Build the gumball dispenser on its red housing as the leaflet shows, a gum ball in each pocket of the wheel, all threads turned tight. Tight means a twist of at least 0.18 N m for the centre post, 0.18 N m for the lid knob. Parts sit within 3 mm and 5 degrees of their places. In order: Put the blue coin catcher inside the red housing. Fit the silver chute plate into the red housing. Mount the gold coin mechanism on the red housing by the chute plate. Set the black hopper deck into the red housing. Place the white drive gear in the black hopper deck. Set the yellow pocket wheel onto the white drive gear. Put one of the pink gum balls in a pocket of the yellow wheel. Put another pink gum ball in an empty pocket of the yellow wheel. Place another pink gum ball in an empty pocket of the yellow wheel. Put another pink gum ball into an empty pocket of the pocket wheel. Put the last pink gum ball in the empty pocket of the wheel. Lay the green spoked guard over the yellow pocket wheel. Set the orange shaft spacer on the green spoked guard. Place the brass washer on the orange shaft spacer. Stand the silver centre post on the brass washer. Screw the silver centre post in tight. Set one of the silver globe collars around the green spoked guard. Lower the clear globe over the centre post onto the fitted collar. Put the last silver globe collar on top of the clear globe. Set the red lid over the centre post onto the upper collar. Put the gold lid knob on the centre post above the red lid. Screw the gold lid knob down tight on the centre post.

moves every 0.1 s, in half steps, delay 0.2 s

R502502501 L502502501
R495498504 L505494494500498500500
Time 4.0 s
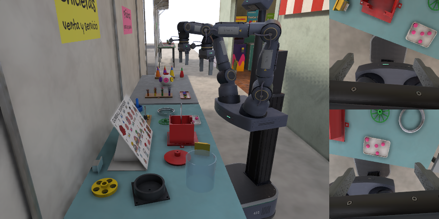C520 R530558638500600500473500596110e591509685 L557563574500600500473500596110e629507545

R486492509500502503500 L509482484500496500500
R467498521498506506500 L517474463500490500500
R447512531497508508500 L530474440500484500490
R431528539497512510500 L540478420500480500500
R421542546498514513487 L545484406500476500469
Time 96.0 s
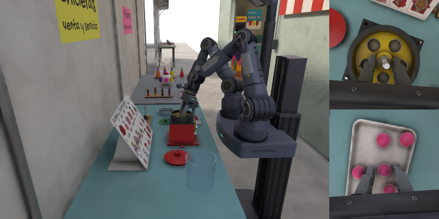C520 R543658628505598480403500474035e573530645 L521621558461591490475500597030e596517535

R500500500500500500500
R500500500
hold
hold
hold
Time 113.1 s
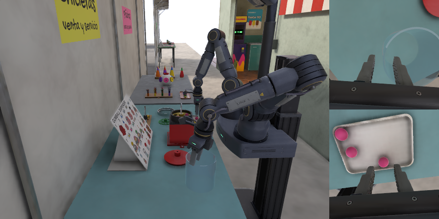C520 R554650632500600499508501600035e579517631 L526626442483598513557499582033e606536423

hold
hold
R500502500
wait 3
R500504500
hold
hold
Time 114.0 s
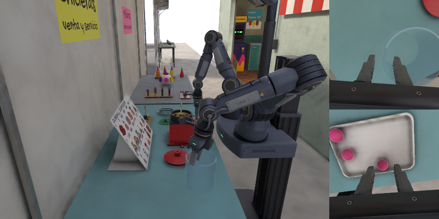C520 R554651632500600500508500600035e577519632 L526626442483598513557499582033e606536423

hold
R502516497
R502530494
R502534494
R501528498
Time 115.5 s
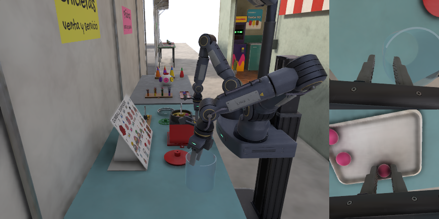C520 R554658631500600500508500600022e568523632 L526626442483598513557499582033e606536423

hold
R502488501
R500470500
R500448497500502500500
R497432490500504500500
R488418479500506500500
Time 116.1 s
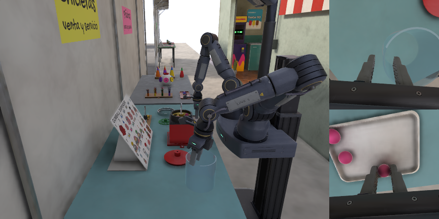C520 R554653631500600500508500600022e576519631 L526626442483598513557499582033e606536423

R479410465500506500500
R471410449500506500500
R464418438498508499500
R456426428498508499500
R456438422498508499500
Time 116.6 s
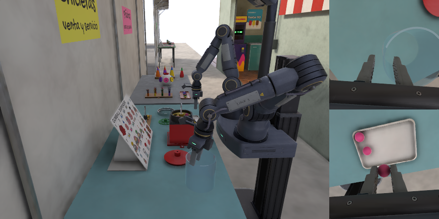C520 R549631622500600501514499599022e597509621 L526626442483598513557499582033e606536423

R453446418500508500500
R449450415499510502500
R448458412499510502500
R447464411497508500500
R446470408498508499500
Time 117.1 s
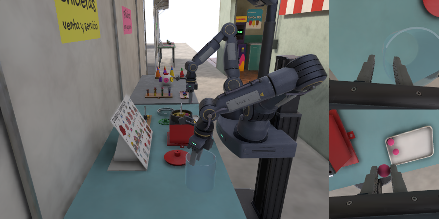C520 R536614601500600500522500598022e594509620 L526626442483598513557499582033e606536423

R445474407500508500500e427512491
R444482404500508500500
R446490408499508502500
R448498412499506502500
R452508420499506502500
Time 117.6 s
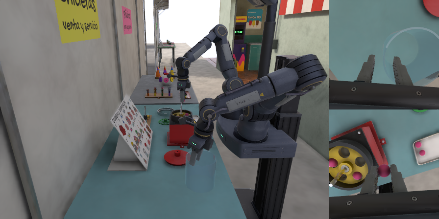C520 R522607577501600500529499596022e575512616 L526626442483598513557499582033e606536424

R468522446
R483536470
R492552487
R498560496500500500500
R502554501
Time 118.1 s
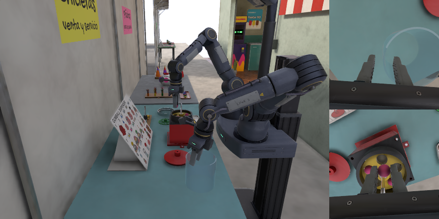C520 R513612561500600500533500595022e561517609 L526626442483598513557499582033e606536424

R503538502
R503520502
hold
hold
hold
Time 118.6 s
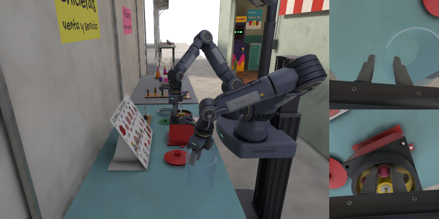C520 R513622561500600500533500595022e557519607 L526626442483598513557499582033e606536423

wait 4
R502500501500500500510
R502500501500500500507
R502502501
hold
R502494501
R502476501
R499464504
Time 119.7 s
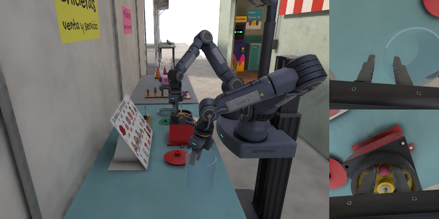C520 R513622561500600500533500595029e557519607 L526626442483598513557499582033e606536423

R497462510499498502500
R491470528497492500500
R484482553497486500500
R481496576496480502500
R485508594494474501500
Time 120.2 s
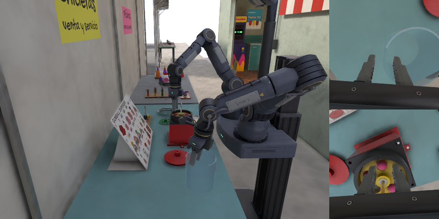C520 R511613565500600499529501596029e563516612 L526626442483598513557499582033e606536423

R496518606494468501503
R509526606493464500500
R522532598492464501506
R535540593492464501500e535506543
R550544584493462500500e535506541
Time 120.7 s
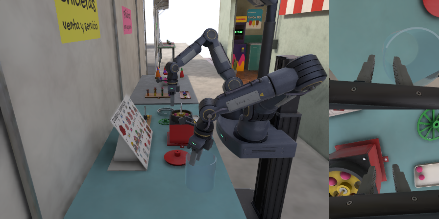C520 R510617590500600493502507600035e571517624 L526626442483598513557499582033e606536423

R561548575493460500500
R569552561493462500500
R580558554492464497500
R582560543494464495500
R585566533495466496500
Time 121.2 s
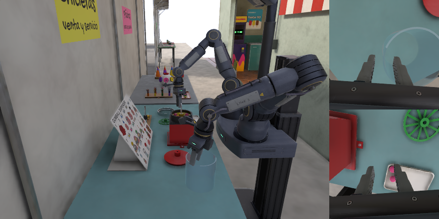C520 R525629610504599486469514594035e579518632 L526626442483598513557499582033e606536423

R576570522495470496500
R562570511495476496500
R543562502497482498500
R524548498
R507530498500496500500
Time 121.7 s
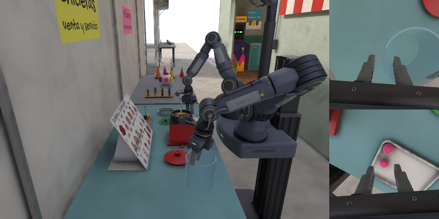C520 R544646616512598483446521582035e576524639 L526626442483598513557499582033e606536423

R501514498
hold
hold
R501516498
R502532497
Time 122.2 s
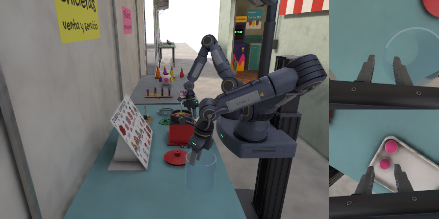C520 R545651616512598483444521580035e573526640 L526626442483598513557499582033e606536424

R502534497
R502528497
hold
R501506498
hold
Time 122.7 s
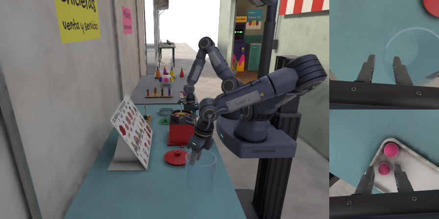C520 R546658615512598483444521580035e568530642 L526626442483598513557499582033e606536424

R502502501500500500484
hold
hold
hold
hold
hold
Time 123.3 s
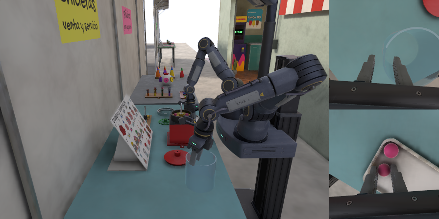C520 R546658615512598483444521580022e568530642 L526626442483598513557499582033e606536424

R501502498500500500496
hold
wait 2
R500486500
R500468500
R498446496502492501500
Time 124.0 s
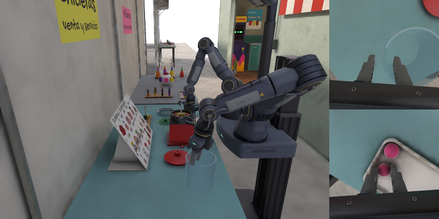C520 R546657615512598483444521580022e569530641 L526626442483598513557499582033e606536424

R494430488503482502500
R486416472504472505500
R479412457505466506500
R476418448505462506500
R471424441505460506500
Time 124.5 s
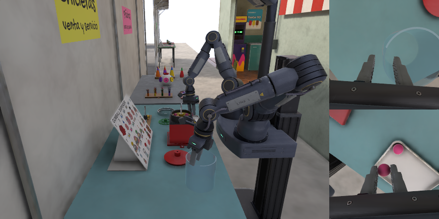C520 R543637610511599489430516569022e581518633 L526626442483598513557499582033e606536423

R468432439504460505500
R468440436504462505500
R467446433504462508500
R464448428503462510500
R462452424501462508500
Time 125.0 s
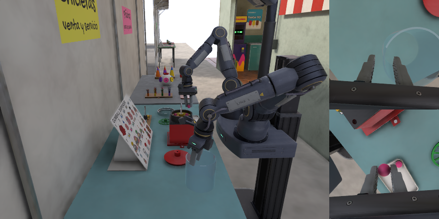C520 R535619593508600497409509540022e584514626 L526626442483598513557499582033e606536424

R459454417501462508500e456510495
R459464417501464508500
R463478423501470506500
R471502441499480504500
R481524461499486504500
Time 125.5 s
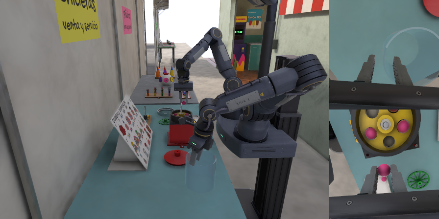C520 R524608572502600500400502509022e572516624 L526626442483598513557499582033e606535423

R492548484
R498562496
R502554501
R502540501
R502522501
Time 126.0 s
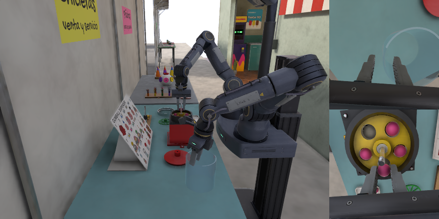C520 R521619567500600500400500503022e561521621 L526626442483598513557499582033e606535423

hold
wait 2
R502500501500500500510
R502500501500500500507
hold
hold
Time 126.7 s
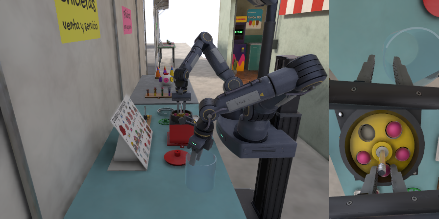C520 R521622567500600500400500503022e560522621 L526626442483598513557499582033e606536423

hold
hold
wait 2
R500494500
R500478500
R502466501
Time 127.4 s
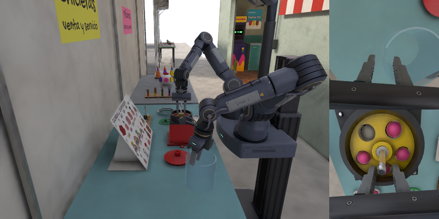C520 R521621567500600500400500503029e560522621 L526626442483598513557499582033e606536423

R503464502500504500500
R506472512500510497500
R510482527500518497500
R513492542500526497500
R518502553501532496500
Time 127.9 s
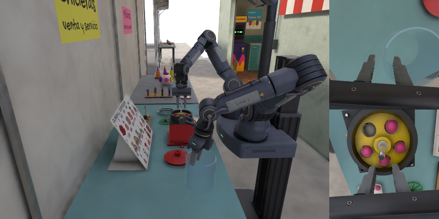C520 R522613570501600500400501510029e567518622 L526626442483598513557499582033e606536423

R518512556499536494500
R517516555498538496500
R518520550498538496503
R517520547498538496500
R515522544498538496504
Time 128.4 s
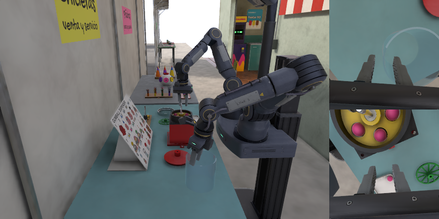C520 R526616584504600498409505541029e576515625 L526626442483598513557499582033e606536423

R513522542498538496500
R515524541498538496500
R515526541496538495500
R513526540495538496500
R513526537497538498500
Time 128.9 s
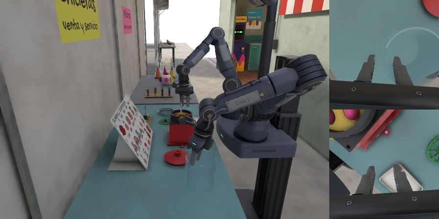C520 R530621595507600493429510570033e580515627 L526626442483598513557499582033e606536423

R513528537497538498503
R511530536497536498500
R513534537497538498500
R512536534497538498500
R511538533496538499500
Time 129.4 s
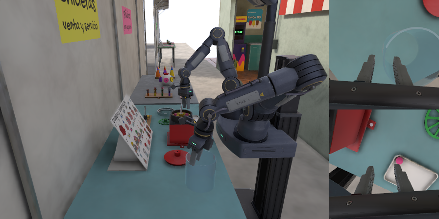C520 R533629604506599487457514589036e582515629 L526626442483598513557499582033e606536423

R511540533496538499500
R511546533496538499500e491518523
R510552527496536499500
R507554520496534499500
R505554514496532499500
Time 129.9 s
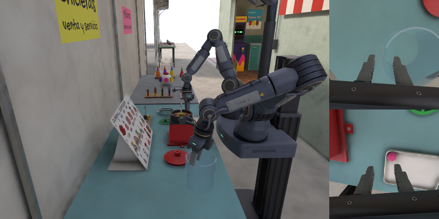C520 R536640612502598482490518598036e579519634 L526626442483598513557499582033e606536423

R502550507497524500500
R502540501499514502500
R501526498
R500512497
R500504500500500500500
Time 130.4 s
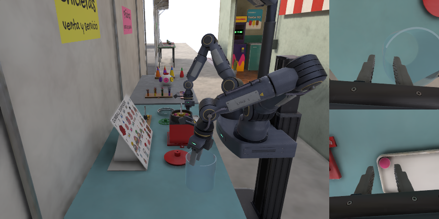C520 R536651614498598479508521597036e572525638 L526626442483598513557499582033e606536423

hold
hold
R501516498
R501532496
R501534496
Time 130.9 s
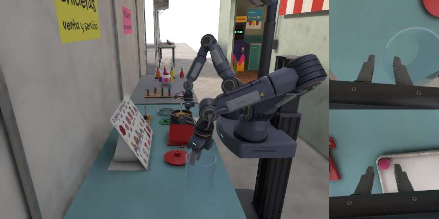C520 R536652614498598479509521597036e571526638 L526626442483598513557499582033e606536423

R500528497
hold
R500508500
hold
R503502500500500500484
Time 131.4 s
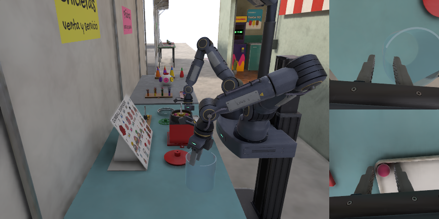C520 R536658613498598479508521597036e566530639 L526626442483598513557499582033e606536423

hold
hold
R500502500
hold
R500502500500500500496
hold
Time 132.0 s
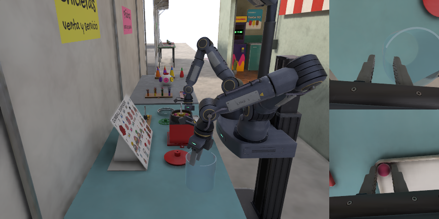C520 R536658613498598479508521597022e566530639 L526626442483598513557499582033e606536423

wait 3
R502486501
R503468500500502500500
R508446493502506501500
R516434482503512500500
R530424463504520498500
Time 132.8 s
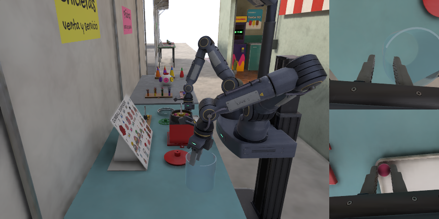C520 R536653613498598480510521597022e571525637 L526626442483598513557499582033e606536423

R539422447506526499500
R541422431507530498500
R539430424505532496500
R532434417505534496500
R521438414505534496500
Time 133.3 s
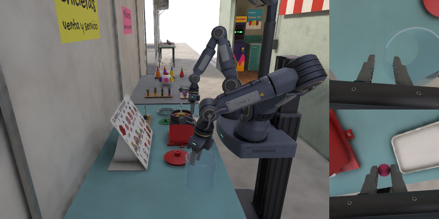C520 R545633600495599486531515594022e592510622 L526626442483598513557499582033e606536423

R507440406506536495500
R495444402506536495500
R480450403506536495500
R466454405505534494500
R449462405504534495500
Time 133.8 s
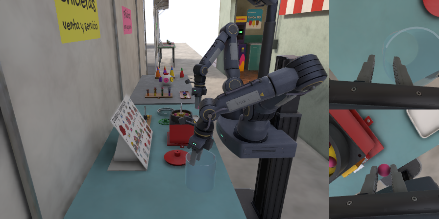C520 R547616577495600494559507580022e594509619 L526626442483598513557499582033e606536424

R435470412504532495500e397516468
R432484427504526495500
R433498443502520497500
R450514463501514498500
R470528480500510500500
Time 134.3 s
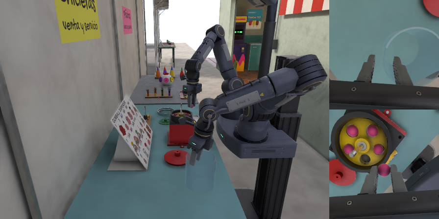C520 R532608554500600500579500561022e569513610 L526626442483598513557499582033e606536424

R488546493
R497558500
R502554501
R502540501
R502522501
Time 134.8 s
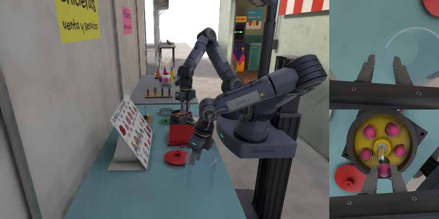C520 R526618550500600500582500557022e560517605 L526626442483598513557499582033e606536424

hold
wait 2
R502500501500500500510
R502500501500500500506
hold
hold
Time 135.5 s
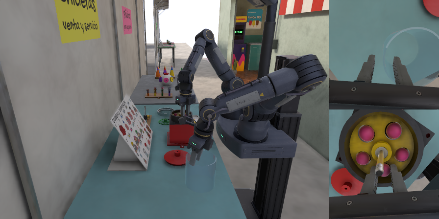C520 R526622550500600500582500557022e559517605 L526626442483598513557499582033e606536424

hold
hold
R500492500
R500476500
R502454501
R502432501
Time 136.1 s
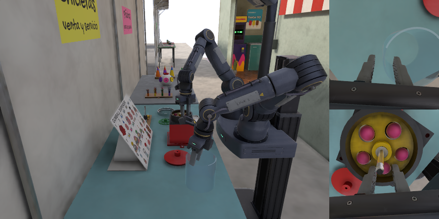C520 R526619550500600500582500557028e560517605 L526626442483598513557499582033e606536424

R499422504500498500500
R496422512500496500500
R489436534500494500500
R477456565500494500500e534494538
R467480588500492500506
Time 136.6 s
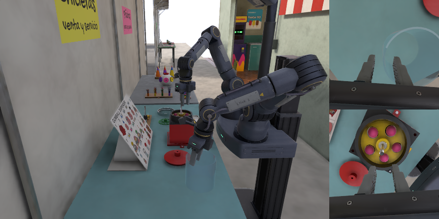C520 R525600554500600500581500559028e571512610 L526626442483598513557499582033e606536424

R462502599500490500500
R461518603500490500512
R460530605501490498500
R462536601502488501504
R463544600502488501500
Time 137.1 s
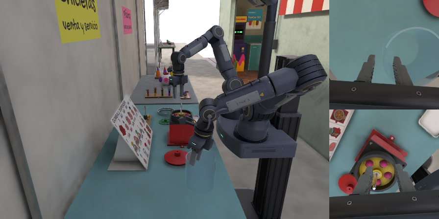C520 R515600578500600499576500565040e576513619 L526626442483598513557499582033e606536423

R465550594500488500500
R465556591500488500500
R467560588502490501500
R470568585502490501500e467532531
R469576582502488501500
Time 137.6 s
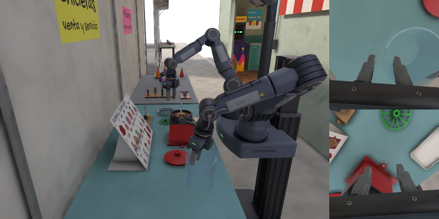C520 R506614603500600500568500573044e571517625 L526626442483598513557499582033e606536423

R472578574500488500500
R476586567500490500500
R479594559502490501500
R484594545502492501500
R490592530502494501500
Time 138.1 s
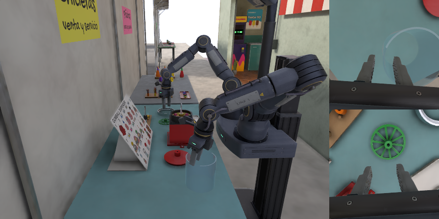C520 R498635622501600500561500580044e559529633 L526626442483598513557499582033e606536424

R495576516499496502500
R498556506499496502500
R500532503
R500514500
R501504498
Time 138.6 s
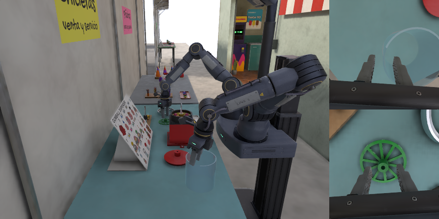C520 R497653627500600500557500582044e551539636 L526626442483598513557499582033e606536424

hold
hold
hold
R504514498e496508505
R505528496e491514506
R502532497e488516503
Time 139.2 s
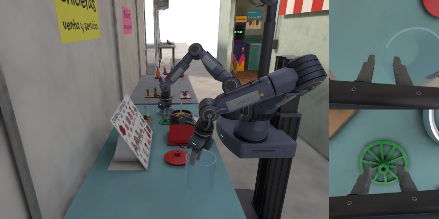C520 R497653627500600500557500582044e551540636 L526626442483598513557499582033e606536424

R501528498e489514502
R503516500
hold
hold
R500502500500500500460
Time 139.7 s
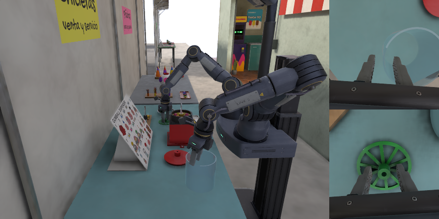C520 R497659626500600500557500582044e548543637 L526626442483598513557499582033e606536423

R500502500500500500460
R502502501500500500460
R502500501
hold
R500500500500500500470
hold
